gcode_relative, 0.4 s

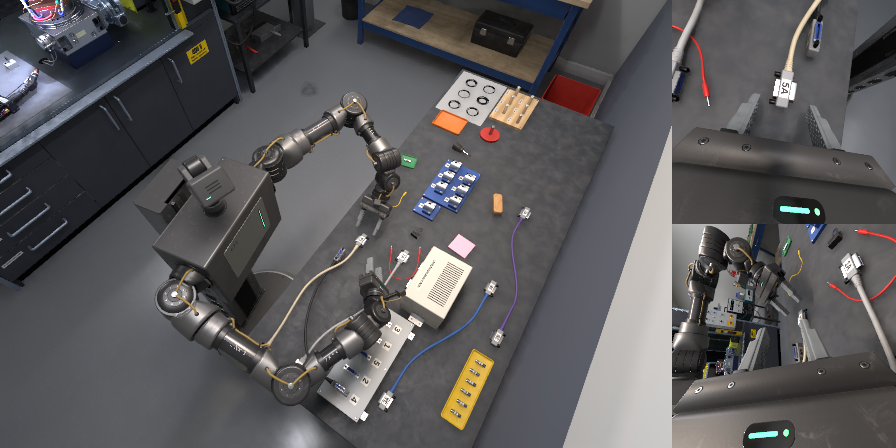R 507 130 159, -32 89 -32, 62 -5 -78, 44. L 411 322 52, -11 -63 -77, -99 17 0, 64. Base. Camera 632 -418 1332, -23 47 -85, 92 40 -2

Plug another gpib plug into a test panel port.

T1 G91 G1 X0.0 Y0.0 Z0.0 A0.0 B0.0 C0.0 S43.5
T2 G91 G1 X-1.1 Y-9.4 Z-8.3 A0.0 B0.0 C0.0 S64.8
